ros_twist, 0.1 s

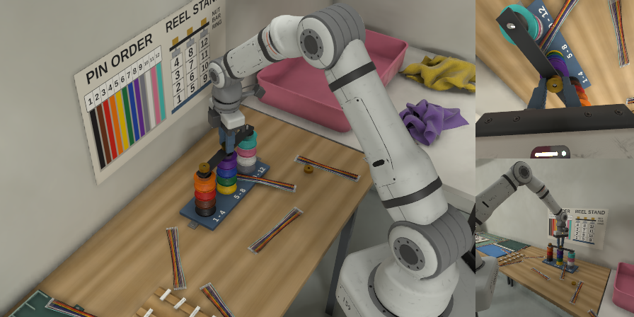R 243 -559 949, 0 0 -100, -12 99 0, 26. Base. Camera 627 495 1896, -27 -70 -66, -93 36 1

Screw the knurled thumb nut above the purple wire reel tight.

twist: {linear: {x: 0.000, y: 0.000, z: 0.000}, angular: {x: 0.00, y: 0.00, z: 0.00}}
gripper: {position: 0.040}
cmd_vel: {linear: {x: 0.000, y: 0.000}, angular: {z: 0.00}}
